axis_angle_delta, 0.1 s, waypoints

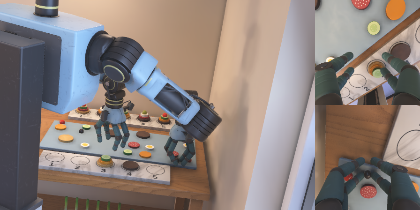R 449 -288 28, -6 -5 -100, -64 77 0, 10, tips 19 -12 131, 19 14 131, -19 15 131, -19 -15 131. L 336 -77 73, 4 -1 -100, -27 -96 0, 56, tips 19 36 131, 19 -36 131, -19 -37 131, -19 37 131. Base. Camera -997 -836 804, 85 39 -35, 45 -88 13

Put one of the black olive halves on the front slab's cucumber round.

right position: 0.0 0.0 -0.2; rotation: -0.62 0.44 -0.65 0.4; gripper: 1.0; thumb: 0.0 -0.2 0.1; index: 0.0 0.0 0.0; middle: 0.0 -0.2 0.0; ring: 0.0 0.1 0.0
left position: 3.8 2.1 0.2; rotation: -0.20 -0.98 0.00 2.4; gripper: 5.7; thumb: 0.0 0.0 0.0; index: 0.0 0.0 0.0; middle: 0.0 0.1 0.0; ring: 0.0 0.0 0.0
base: 0.1 0.0 0.0
